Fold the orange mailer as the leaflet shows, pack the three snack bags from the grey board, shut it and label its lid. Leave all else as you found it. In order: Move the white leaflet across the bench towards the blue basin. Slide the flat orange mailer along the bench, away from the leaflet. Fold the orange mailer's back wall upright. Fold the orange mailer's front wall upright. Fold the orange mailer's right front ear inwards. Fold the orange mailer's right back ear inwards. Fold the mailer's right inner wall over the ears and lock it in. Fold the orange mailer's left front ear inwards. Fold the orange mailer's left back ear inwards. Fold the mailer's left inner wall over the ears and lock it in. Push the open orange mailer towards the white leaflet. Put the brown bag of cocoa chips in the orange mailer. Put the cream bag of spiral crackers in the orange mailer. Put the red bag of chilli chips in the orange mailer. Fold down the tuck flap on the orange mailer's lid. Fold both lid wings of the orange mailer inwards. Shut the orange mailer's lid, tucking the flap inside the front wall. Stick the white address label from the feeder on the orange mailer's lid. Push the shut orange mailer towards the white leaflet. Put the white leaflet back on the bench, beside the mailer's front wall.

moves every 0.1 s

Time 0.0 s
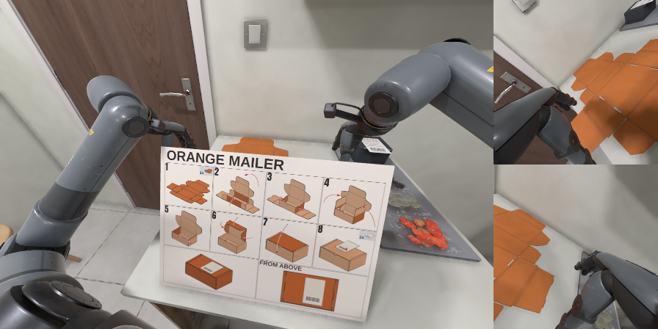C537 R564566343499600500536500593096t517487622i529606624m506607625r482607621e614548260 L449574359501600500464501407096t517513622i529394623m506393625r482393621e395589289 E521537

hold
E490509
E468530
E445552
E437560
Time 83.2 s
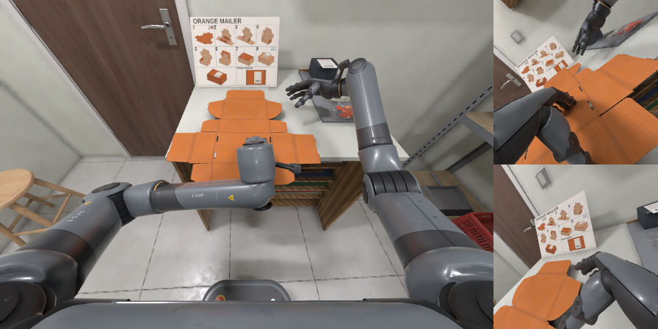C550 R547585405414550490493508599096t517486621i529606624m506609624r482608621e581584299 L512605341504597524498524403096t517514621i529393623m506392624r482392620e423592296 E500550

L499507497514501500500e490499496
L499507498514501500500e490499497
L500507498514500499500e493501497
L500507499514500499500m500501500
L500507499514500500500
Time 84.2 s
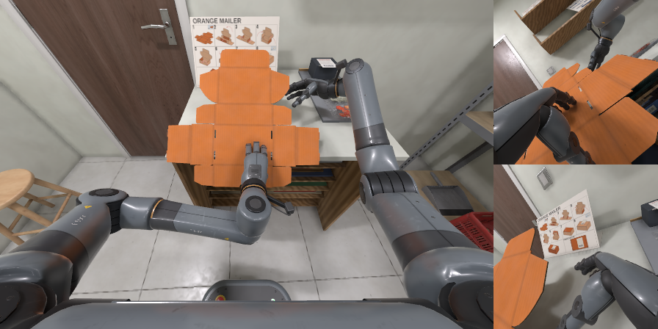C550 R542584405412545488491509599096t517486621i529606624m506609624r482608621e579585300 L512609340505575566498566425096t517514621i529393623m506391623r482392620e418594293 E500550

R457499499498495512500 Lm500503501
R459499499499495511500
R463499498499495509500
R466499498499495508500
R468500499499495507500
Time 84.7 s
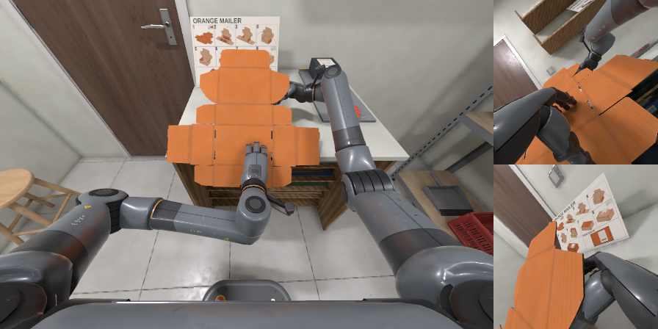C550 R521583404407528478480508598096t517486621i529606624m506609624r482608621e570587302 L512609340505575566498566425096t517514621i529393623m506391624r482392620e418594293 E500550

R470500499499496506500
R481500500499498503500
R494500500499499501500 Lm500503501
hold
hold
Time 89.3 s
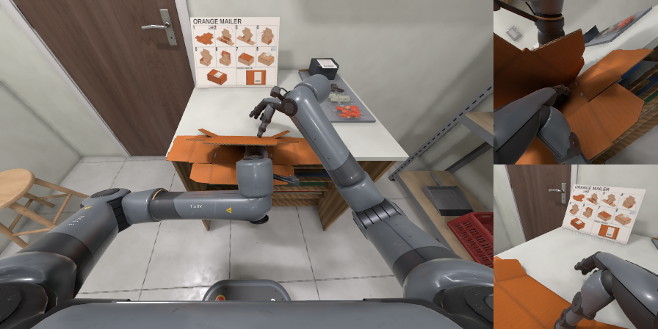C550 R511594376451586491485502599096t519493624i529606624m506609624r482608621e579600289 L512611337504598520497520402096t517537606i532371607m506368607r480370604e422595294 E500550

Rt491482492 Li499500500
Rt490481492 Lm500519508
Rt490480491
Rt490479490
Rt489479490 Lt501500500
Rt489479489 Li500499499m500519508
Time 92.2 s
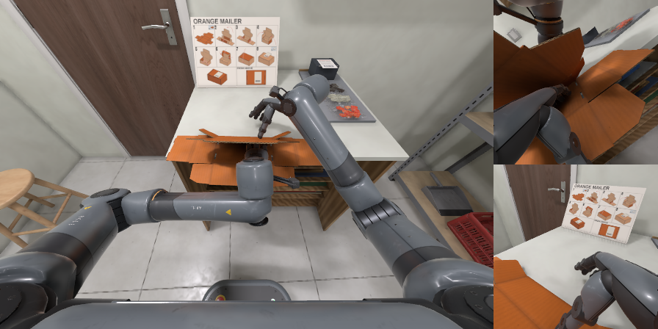C550 R511595376451586491485502599096t517487622i529606624m506609624r482608621e579600289 L512611336505598521496521402096t517537606i532370606m506370608r480370604e422595294 E500550

Lm500516507
Rt488476486
Lt500499500
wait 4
Rt488477486 Lm500515507
hold
hold
Lt500499501
hold
Rt488476486
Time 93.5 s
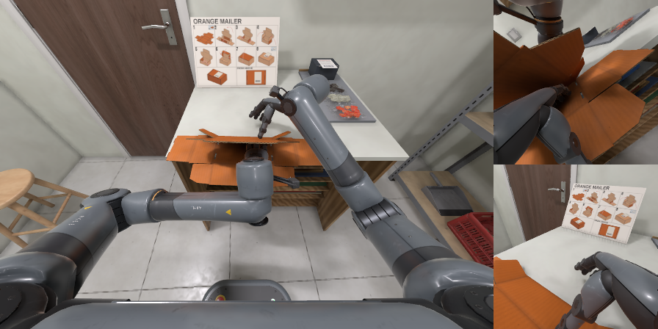C550 R511595376451586491485502599096t517487622i529606624m506609624r482608621e579600289 L512611336505598521496521402096t517537606i532370606m506369608r480370604e422595294 E500550

hold
Rt488476485
Lm500514507
Rt487475485
hold
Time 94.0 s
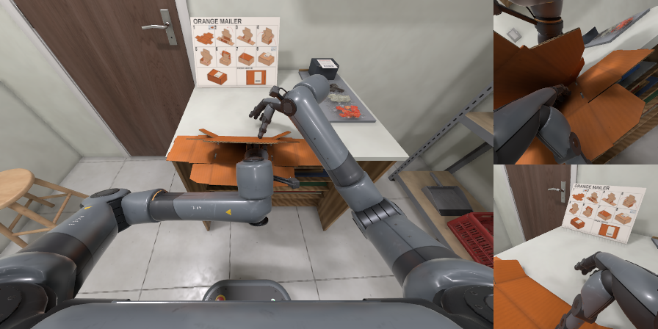C550 R511595376451586491485502599096t517487622i529606624m506609624r482608621e579600289 L512611336505598521496521402096t517537606i532370606m506369608r480370604e422595294 E500550

Rt488476486
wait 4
Lm500513506
Rt488475485 Lt500499500
hold
hold
hold
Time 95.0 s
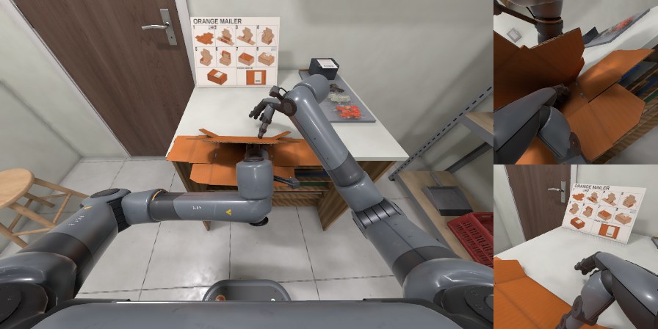C550 R511595376451586491485502599096t517487622i529606624m506609624r482608621e579600289 L512611336505598521496521402096t517537606i532370606m506369607r480370604e422595294 E500550

Rt488475485
hold
Rt488474484
hold
Rt488475485
hold
Lm500512506
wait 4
Lt501498501
Rt488476486
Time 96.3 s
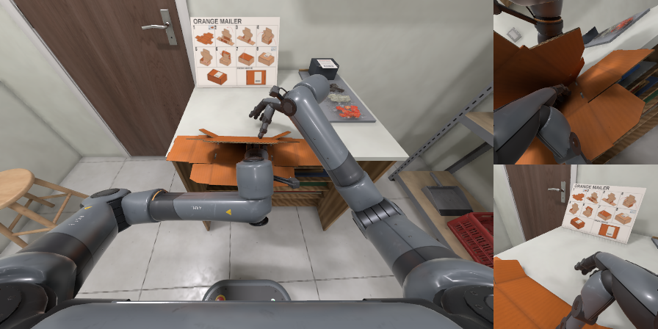C550 R511595376451586491485502599096t517487621i529606624m506609624r482608621e579600289 L512611336505598521496521402096t517537606i532370606m506369607r480370604e422595294 E500550

hold
hold
Rt488476486
hold
Rt488475485
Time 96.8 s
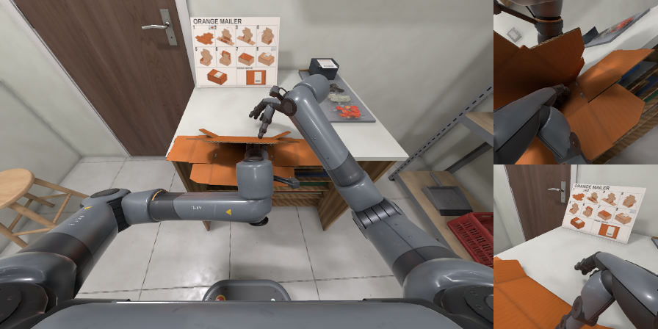C550 R511595376451586491485502599096t517487622i529606624m506609624r482608621e579600290 L512611336505598521496521402096t517537606i532370606m506369607r480370604e422595294 E500550

Lm500511506
hold
hold
Rt488476486 Lt500498501
hold
hold
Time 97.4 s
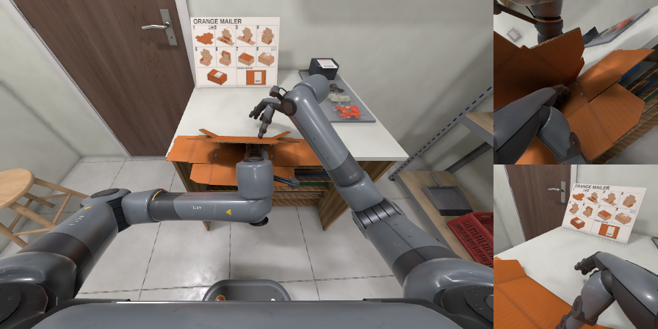C550 R511595376451586491485502599096t517487622i529606624m506609624r482608621e579600290 L512611336505598521496521402096t517537606i532370606m506369607r480370604e422595294 E500550

Rt488475485
hold
hold
hold
hold
hold
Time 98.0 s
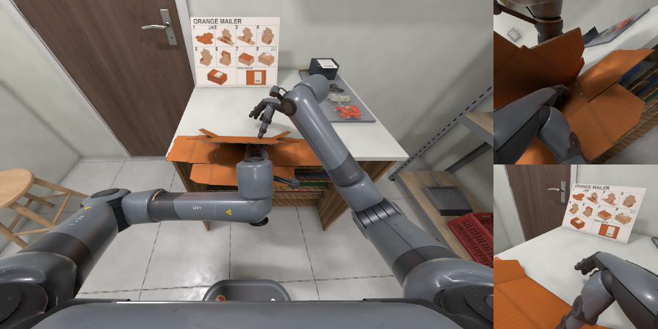C550 R511595376451586491485502599096t517487622i529606624m506609624r482608621e579600289 L512611336505598521496521402096t517537606i532370606m506369607r480370604e422595294 E500550

hold
Lt501498501
Rt488475485 Lm500510506
hold
Rt488474485
Rt488474484
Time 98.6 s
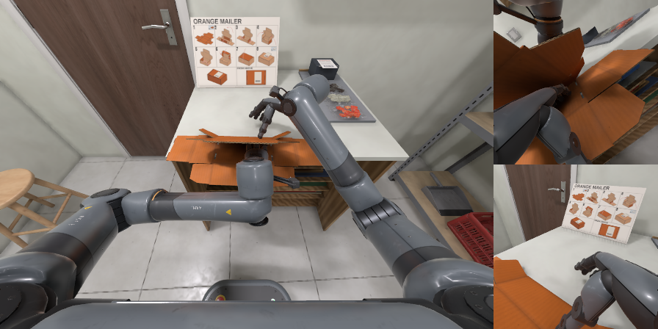C550 R511595376451586491485502599096t517487622i529606624m506609624r482608621e579600289 L512611336505598520496521402096t517537606i532370606m506369607r480370604e422595294 E500550

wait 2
Rt488474484
hold
Rt488475485
Rt488476486
Rt488477486
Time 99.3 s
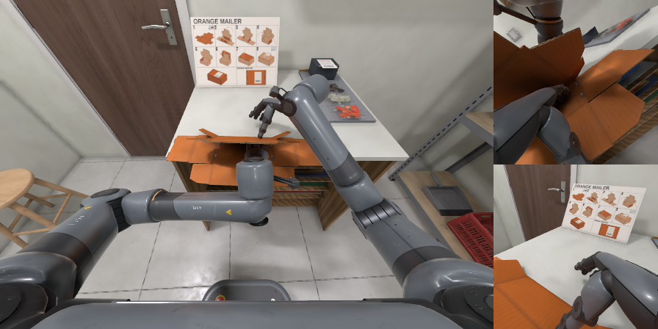C550 R511595376451586491485502599096t517487622i529606624m506609624r482608621e579600289 L512611336505598520496521402096t517537606i532370606m506369607r480370604e422595294 E500550

Rt488478487
hold
Lt500497502
hold
Rt488477487
hold
Rt488476486
hold
Lm500509505
hold
Lt501497502
hold
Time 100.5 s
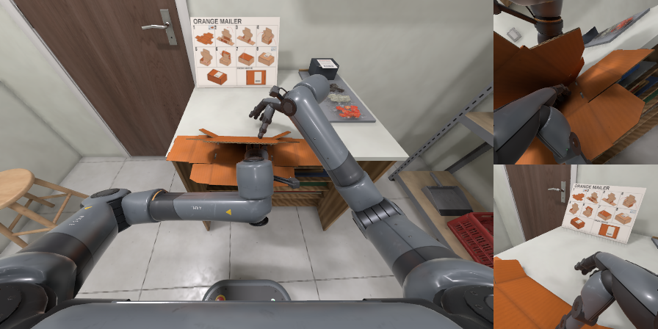C550 R511595376451586491485502599096t517487622i529606624m506609624r482608621e579600289 L512611336505598520496521402096t517537606i532370606m506369607r480370604e422595294 E500550

hold
hold
Rt489476486
hold
Rt488475485
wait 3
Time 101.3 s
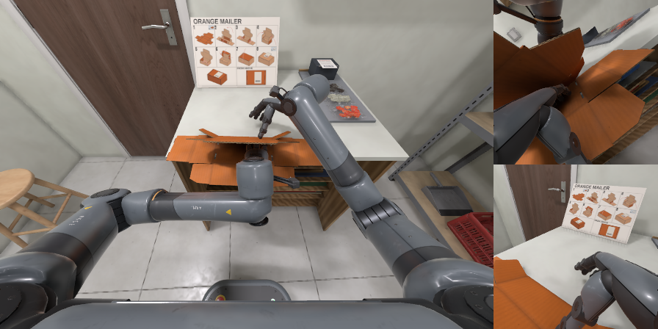C550 R511595376451586491485502599096t517487621i529606624m506609624r482608621e579600290 L512611336505598520496521402096t517537606i532370606m506369607r480370604e422595294 E500550

Lt501497502
hold
Lm500509506
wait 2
Rt489475485
Rt489476486
hold
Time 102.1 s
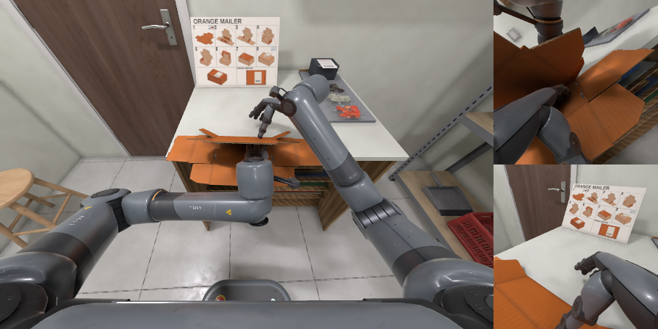C550 R511595376451586491485502599096t517487622i529606624m506609624r482608621e579600289 L512611336505598520496521402096t517537606i532370606m506369607r480370604e422595294 E500550

Rt489477486
hold
hold
hold
Lm500509505
